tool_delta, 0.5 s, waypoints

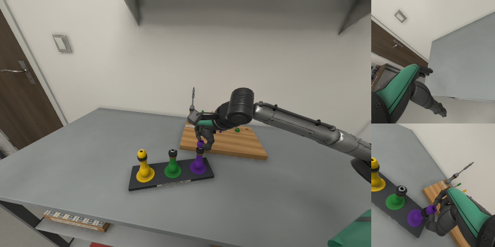R 74 294 349, -1 100 1, -34 -2 94, 12, tips 18 28 107, 17 64 108, 7 45 63, -10 42 56, -22 42 51. L -461 147 206, 0 100 0, 35 0 -94, 96, tips 15 12 123, 21 -106 124, 4 -106 125, -13 -107 122, -28 -104 102. Base. Head -20 23. Camera 434, 3 51 86, 100 -5 0

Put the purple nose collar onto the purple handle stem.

R497500505499499500488t500506498i501492497m500500500r500500500l500500500 L500500500 B500500500
